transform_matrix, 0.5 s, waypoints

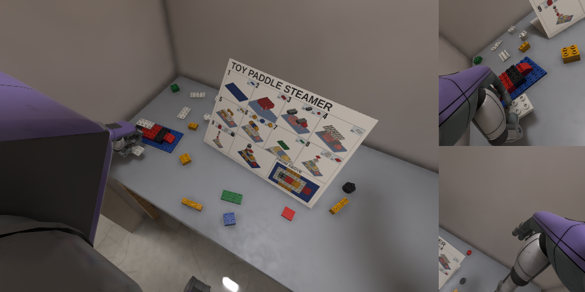R 493 -192 599, 0 0 -100, 100 0 0, 96, tips 15 -12 123, 21 106 124, 4 106 125, -13 107 122. L 318 481 47, 0 -1 -100, -100 0 0, 8, tips 18 -30 107, 18 -61 108, 7 -44 69, -10 -42 60. Base. Head 30 55. Camera 126 36 614, 50 29 -82, 50 -87 0
right matrix: -0.001 1.000 0.003 0.493 1.000 0.001 0.001 -0.192 0.001 0.003 -1.000 0.599; gripper: 0.096; thumb: 0.015 -0.012 0.123; index: 0.021 0.106 0.124; middle: 0.004 0.106 0.125; ring: -0.013 0.107 0.122
left matrix: -0.005 -1.000 0.001 0.318 -1.000 0.005 -0.005 0.481 0.005 -0.001 -1.000 0.047; gripper: 0.008; thumb: 0.018 -0.030 0.107; index: 0.018 -0.061 0.108; middle: 0.007 -0.044 0.069; ring: -0.010 -0.042 0.060
base: 0.000 0.000 0.000
head: 0.524 0.959

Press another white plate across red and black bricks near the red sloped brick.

right matrix: -0.002 1.000 0.002 0.494 1.000 0.001 0.002 -0.192 0.002 0.002 -1.000 0.599
left matrix: 0.097 -0.995 0.002 0.428 -0.995 -0.097 -0.003 0.472 0.003 -0.002 -1.000 0.055; gripper: 0.005; thumb: 0.017 -0.031 0.106; index: 0.018 -0.058 0.106; middle: 0.007 -0.044 0.068
